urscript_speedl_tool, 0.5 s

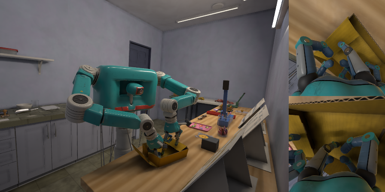R 108 385 672, 45 85 27, -88 37 28, 6, tips 0 0 123, 20 0 91, 0 19 91, -20 0 91. L 180 335 712, 23 97 12, 53 -1 -85, 19, tips 0 13 129, 19 0 91, 0 -20 91, -19 0 91. Base. Camera 399, 1 13 99, 100 -5 0

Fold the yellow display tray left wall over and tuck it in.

speedl(in_tool([0.000, 0.000, 0.000, 0.00, 0.00, 0.00]), a=5) # right
rq_move(233) # right
set_thumb([0.000, 0.000, 0.000]) # right
set_index([0.000, 0.000, 0.000]) # right
set_middle([0.000, 0.000, 0.000]) # right
set_ring([0.000, 0.000, 0.000]) # right
speedl(in_tool([0.001, -0.002, 0.000, 0.00, 0.00, 0.00]), a=5) # left
rq_move(243) # left
set_thumb([0.000, -0.023, -0.011]) # left
set_index([0.000, 0.000, 0.000]) # left
set_middle([0.000, 0.000, 0.000]) # left
set_ring([0.000, 0.000, 0.000]) # left
set_base([0.000, 0.000, 0.000])
